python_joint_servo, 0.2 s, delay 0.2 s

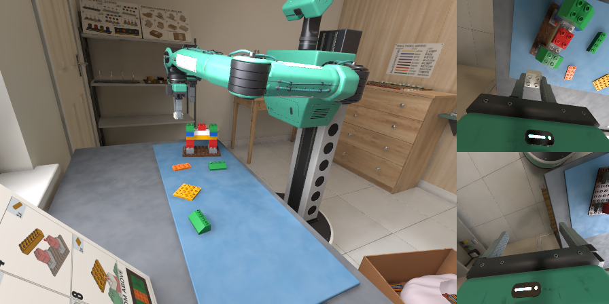R joints 99 67 -90 124 -83 96 -113, 463 -320 192, 0 -1 -100, 18 98 -1, 110. L joints 92 5 -86 81 91 -94 76, 584 -93 172, 1 0 -100, 0 100 0, 30. Torso joints 516. Base. Camera 776 788 401, -40 -82 -40, -91 42 6
right.servo_j([1.735, 1.176, -1.565, 2.157, -1.442, 1.678, -1.970])
right.gripper.move(0.110)
left.servo_j([1.611, 0.082, -1.502, 1.410, 1.585, -1.641, 1.331])
left.gripper.move(0.030)
torso.move(0.516)
base.move(0.000, 0.000, 0.000)

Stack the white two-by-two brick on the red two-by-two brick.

right.servo_j([1.735, 1.176, -1.565, 2.155, -1.443, 1.678, -1.972])
left.servo_j([1.613, 0.212, -1.461, 1.726, 1.622, -1.684, 1.289])
left.gripper.move(0.018)
